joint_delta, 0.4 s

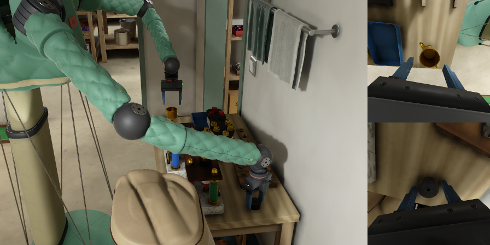R joints 53 41 -75 58 71 -67 -109, 875 -475 23, -1 0 -100, 81 59 -1, 62. L joints 69 52 -107 119 60 -68 -19, 564 217 141, 0 0 -100, -100 7 0, 74. Torso joints 945. Base. Camera 549 -1619 980, 4 88 -46, 100 -4 0

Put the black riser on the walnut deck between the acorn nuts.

R499498500498499502499500 B500500500
